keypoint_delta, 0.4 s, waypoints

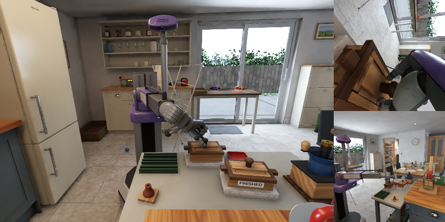R 167 356 691, 63 76 -19, 26 2 96, 18, tips 15 21 122, 15 74 123, 7 33 79, -8 30 70, -17 31 62. Base. Camera 458, -1 28 96, 100 2 0

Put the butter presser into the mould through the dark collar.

R500500500493500475507500525t501482500i500518499m500501503r499501507l500502508 B500500500
